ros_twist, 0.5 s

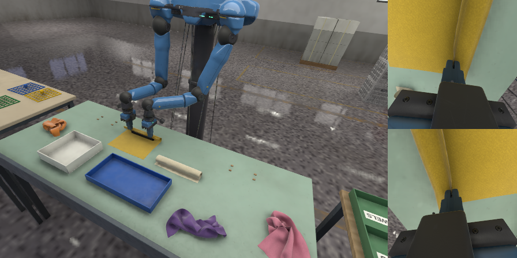R 412 -265 57, 0 0 -100, 100 0 0, 2. L 412 -99 57, 0 0 -100, -100 1 0, 2. Base. Camera 1198 520 824, -75 -31 -58, -42 90 8

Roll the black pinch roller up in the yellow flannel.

right_twist: {linear: {x: 0.018, y: 0.000, z: -0.001}, angular: {x: 0.00, y: -0.01, z: 0.00}}
right_gripper: {position: 0.020}
left_twist: {linear: {x: 0.018, y: 0.001, z: 0.000}, angular: {x: 0.00, y: 0.00, z: 0.00}}
left_gripper: {position: 0.020}
cmd_vel: {linear: {x: 0.000, y: 0.000}, angular: {z: 0.000}}
